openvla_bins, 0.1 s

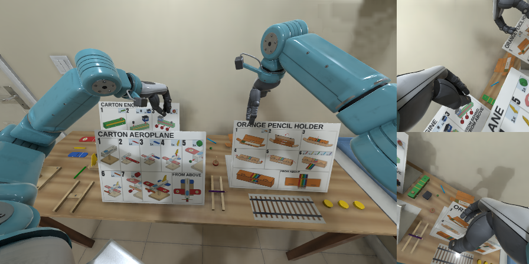R 178 -46 449, -13 95 28, 29 -23 93, 60, tips 15 9 125, 21 84 126, 4 84 125. L -118 -73 470, 12 61 79, -45 74 -50, 2, tips 15 -38 124, 21 -56 126, 4 -56 125. Base. Head 25 39. Camera 572, 0 -77 -63

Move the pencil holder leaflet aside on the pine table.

128 128 128 128 128 128 160 128 128 128 128 128 128 128 128 128 128 128 128 128 128 128 7 128 128 128 128 128 128 128 128 128 131 124 129 128 128
